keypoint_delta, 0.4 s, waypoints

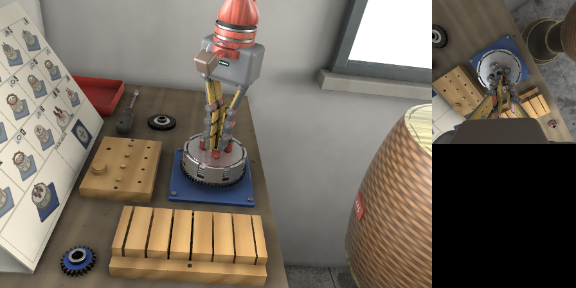R 43 325 517, -1 100 0, 89 1 -46, 6. Base. Camera 1256, 6 55 84, 99 -12 0

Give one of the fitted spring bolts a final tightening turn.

R499499500488500507516499492 B500500500
